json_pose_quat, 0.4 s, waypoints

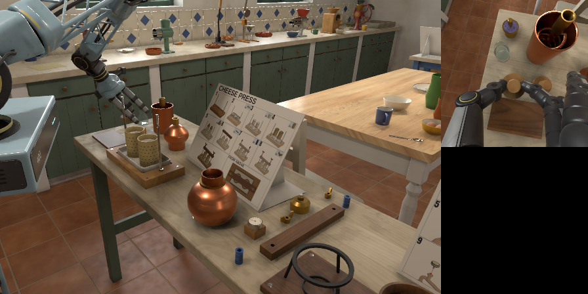R 351 744 109, 43 26 -87, 51 -86 0, 22, tips 0 -25 175, 30 109 169, 0 20 178, -30 105 172. Camera 336 -713 580, 26 87 -42, 96 -28 0
{"arm": {"position": [0.351, 0.744, 0.109], "rotation": [0.069, -0.932, -0.255, -0.249], "gripper": 0.022, "thumb": [0.000, -0.025, 0.175], "index": [0.030, 0.109, 0.169], "middle": [0.000, 0.020, 0.178], "ring": [-0.030, 0.105, 0.172]}}

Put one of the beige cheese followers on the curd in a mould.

{"arm": {"position": [0.381, 0.684, 0.179], "rotation": [0.055, -0.944, -0.206, -0.252], "gripper": 0.008, "thumb": [0.000, -0.015, 0.172], "index": [0.030, 0.100, 0.174], "middle": [0.000, 0.003, 0.171], "ring": [-0.030, 0.108, 0.170]}}
